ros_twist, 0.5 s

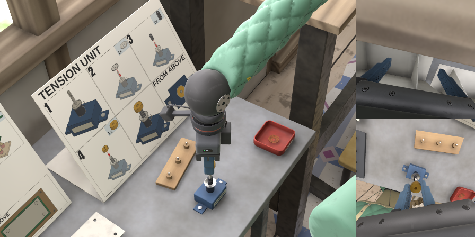R 480 -150 121, 0 0 -100, 53 -85 0, 24. L 913 139 196, 0 0 -100, 0 -100 0, 110. Camera 35 500 1096, 43 -54 -73, -81 -58 -5

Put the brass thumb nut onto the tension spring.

right_twist: {linear: {x: 0.001, y: -0.002, z: -0.051}, angular: {x: 0.00, y: 0.00, z: 0.00}}
right_gripper: {position: 0.012}
left_twist: {linear: {x: 0.001, y: -0.002, z: -0.001}, angular: {x: 0.00, y: 0.00, z: 0.00}}
left_gripper: {position: 0.110}
